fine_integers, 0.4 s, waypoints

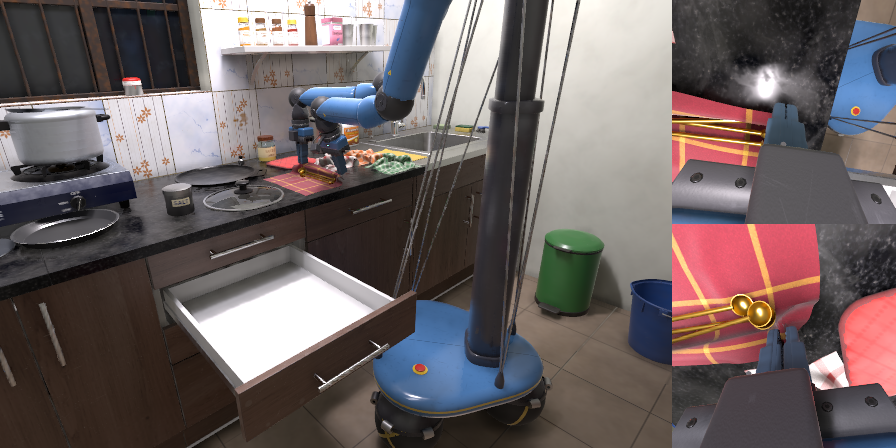R 568 -230 853, 0 1 -100, 82 -57 -1, 7. L 389 -124 847, -19 -27 -94, -83 56 0, 0. Base. Camera 61 1174 1182, 25 -90 -37, -97 -25 -4
56772,-22979,85314,-27763,-14522,-53,665,38909,-12450,84672,13244,-25036,2240,49,0,0,0

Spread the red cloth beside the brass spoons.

56867,-22937,85414,-27778,-14555,22,680,38991,-12352,84669,13223,-25001,2234,0,-7,0,4
